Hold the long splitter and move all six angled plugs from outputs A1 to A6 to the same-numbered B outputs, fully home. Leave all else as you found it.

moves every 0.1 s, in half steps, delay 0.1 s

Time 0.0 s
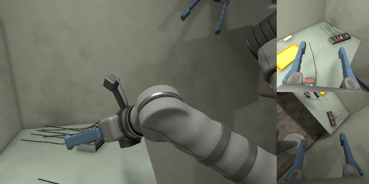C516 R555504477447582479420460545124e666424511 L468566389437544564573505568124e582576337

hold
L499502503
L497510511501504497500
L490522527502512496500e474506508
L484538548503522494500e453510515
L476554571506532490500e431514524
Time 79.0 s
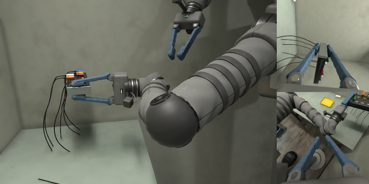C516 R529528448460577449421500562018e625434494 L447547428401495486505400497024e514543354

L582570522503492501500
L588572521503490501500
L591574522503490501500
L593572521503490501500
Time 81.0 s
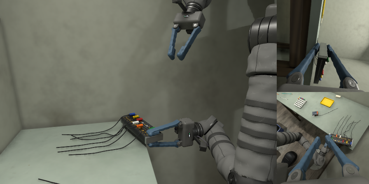C516 R529528448460577449421500562018e625434494 L504597439406496466505400499024e565598378

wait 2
L502502499503496501500
L503506501503492498500
L503510501502490496500
L504512502503488494500
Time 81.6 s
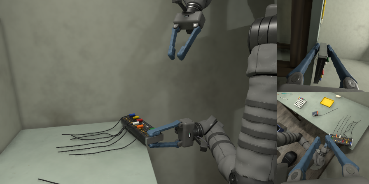C516 R529528448460577449421500562018e625434494 L504597439407496464505400499024e567599379

L503510501e525510520
L501508502e523508512
L500506500e516504504
L500504500
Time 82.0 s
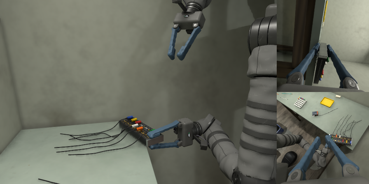C516 R529528448460577449421500562018e625434494 L504599439409499460501400499024e570600382

L500502500
hold
hold
hold
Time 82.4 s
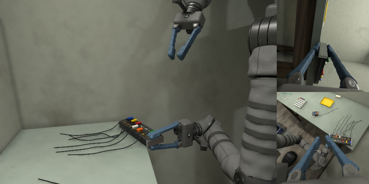C516 R529528448460577449421500562018e625434494 L504600439409499460501400499024e571601383

hold
L500500500
hold
hold
L500500500500500500538
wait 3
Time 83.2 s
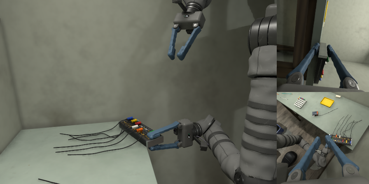C516 R529528448460577449421500562018e625434494 L504600439409499460501400499037e571601383

hold
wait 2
L504500502498500501500
L508500507498498501500
L515498519498496501500
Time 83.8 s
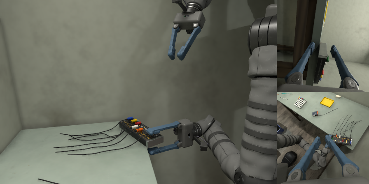C516 R529528448460577449421500562018e625434494 L504600439409499460501400499062e571601383

L517498530498494504500
L517498541498492504500
L512498549496490505500
L505498553498490504500e524512578
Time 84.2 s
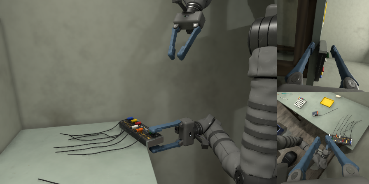C516 R529528448460577449421500562018e625434494 L507600443410497457503400500062e574602388

L498498554496490505500
L492500555498490504500
L487502554496490505476
L479502549498490504500
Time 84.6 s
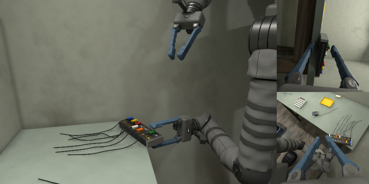C516 R529528448460577449421500562018e625434494 L507600451412494452505400502062e577604400

L475502542498492504500
L475502528498494504500
L478502517498496501500
hold
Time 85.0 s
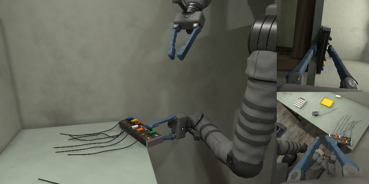C516 R529528448460577449421500562018e625434494 L504600458415491448507400504038e576603410

hold
L497500499500500500500
hold
hold
L500500500
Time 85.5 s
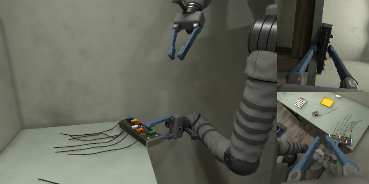C516 R529528448460577449421500562018e625434494 L502600459416491447508400505038e575603412

hold
hold
L500500500500500500462
hold
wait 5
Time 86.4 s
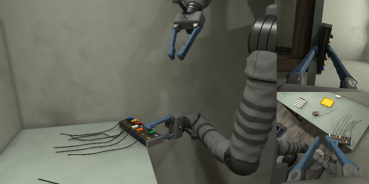C516 R529528448460577449421500562018e625434494 L502600459416491447507400505024e575603412

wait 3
L500498500
L500494500
L500490500
L500482500
L500478500
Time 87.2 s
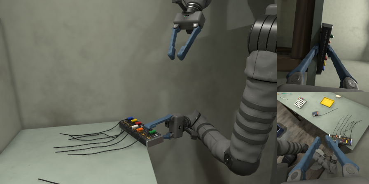C516 R529528448460577449421500562018e625434494 L502600459416492447507400505024e575603412

L500478500
L500480500
hold
hold
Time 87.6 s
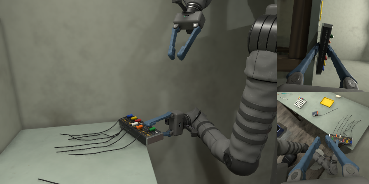C516 R529528448460577449421500562018e625434494 L502597459416492447507400505024e574603412

hold
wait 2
L497496499499502503500
L495494499501504502500
L492490498501508502500
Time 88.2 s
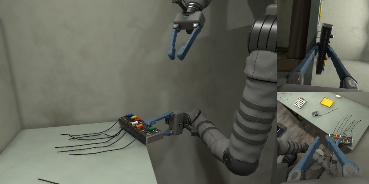C516 R529528448460577449421500562018e625434494 L502596459416491447507400505024e574603412

L488486495501512502500
L483480494499518503500
L476474491499524503500
L471468489499528503500e435486422
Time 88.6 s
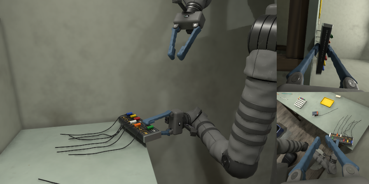C516 R529528448460577449421500562018e625434494 L500595458413491452508400504024e571603407

L467464487501534502500
L462458485501540502500
L460454482501544502500
L459448480499548503500
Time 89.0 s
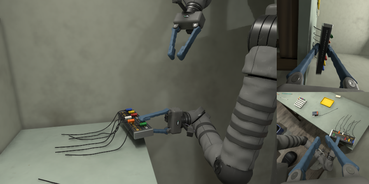C516 R529528448460576449421500562018e625434494 L495590457406491468508400503024e560600394

L459446480499552503500
L461446481499552503500
L465446479501554502500
L468446479501552502500e400366373
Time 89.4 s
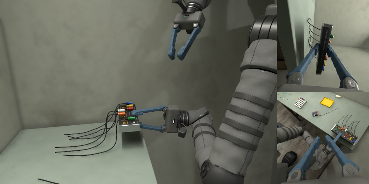C516 R529528448460576449421500562018e625434494 L489582454401491494509400501024e545590374

L472446479501554502500
L475448480501554502500
L479448480501554502500
L484450479500552500500
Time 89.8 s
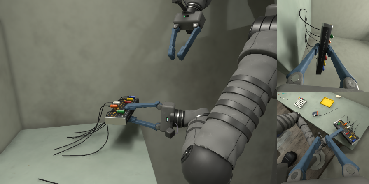C516 R529528448460576449421500562018e625434494 L484574450403491523509400498024e530567355

L488450479500552500500
L494452481500552500500
L496454481500554500500
L502456483500554500500
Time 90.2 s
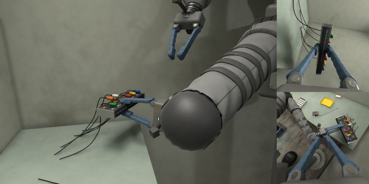C516 R529528448460576449421500562018e625434494 L482567447414490550508400495024e520535343

L506456483500554500500
L511458482500552500500
L515458482500552500500
L521460484500552500500
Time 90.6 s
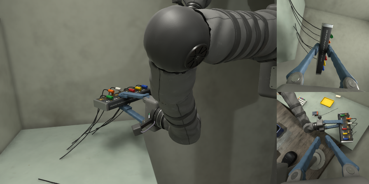C516 R529528448460577449421500562018e625434494 L483560444432491573507400493024e515502345

L526460485500552500500
L533462486500552500500
L539464487500552500500
L546466488500554500500
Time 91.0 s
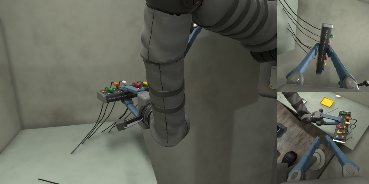C516 R529528448460577449421500562018e625434494 L486555442455491589505400492024e515484350

L551466489502554499500
L560468491502554499500
L565470493502552499500
L572472493502552499500
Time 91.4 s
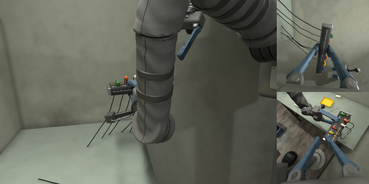C516 R529528448460577449421500562018e625434494 L494550440483492598502400492024e517475354

L579474497502554499500e496480521
L586476497502554499500
L592476500503554501500
L599478504503552501500
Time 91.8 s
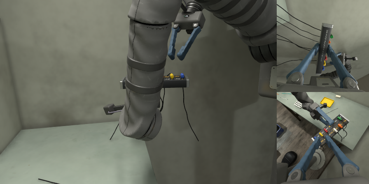C516 R529528448460577449421500562018e625434494 L506546439512492599499400492024e517472357

L601480504502552499500
L602482506500548500500
L598484506500544500500
L589488507500538500500e489492529
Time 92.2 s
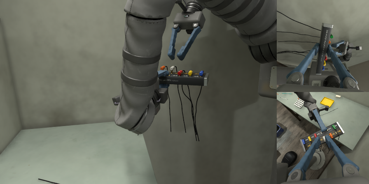C516 R529528448460577449421500562018e625434494 L521543440538492592498400492024e516470360

L579490506502532499500e487496526
L567494505501526497500
L556494505501522497500
L541496504499516498500
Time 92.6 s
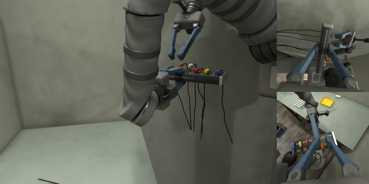C516 R529528448460577449421500562018e625434494 L534542441555492583496400493024e514468365

L528496505500512500500
hold
L508496502501504497500
L503498501
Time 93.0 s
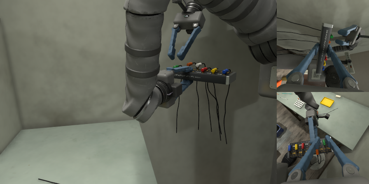C516 R529528448460577449421500562018e625434494 L539541441561492579496400493024e514467367

hold
hold
hold
hold
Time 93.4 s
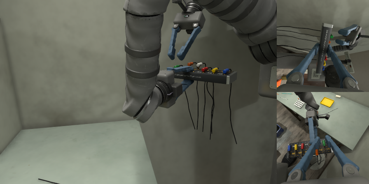C516 R529528448460577449421500562018e625434494 L540541441562492578495400493024e514468367

L500498500501500497500
hold
L500494500
L501488502
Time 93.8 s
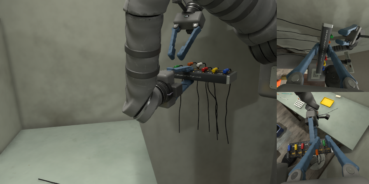C516 R529528448460577449421500562018e625434494 L540541441562491578495400493024e513468366

L502478503
L502470503
L501466502
L500466500
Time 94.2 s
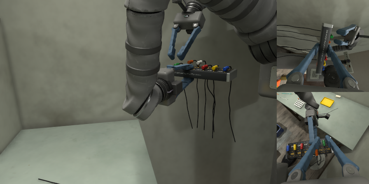C516 R529528448460577449421500562018e625434494 L540539442562491578494400493024e515466367

L500468500500500500500
L500476500
L500482500
hold
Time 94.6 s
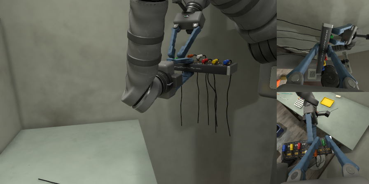C516 R529528448460577449421500562018e625434494 L540534442562492578495400494024e518461367

hold
hold
hold
hold
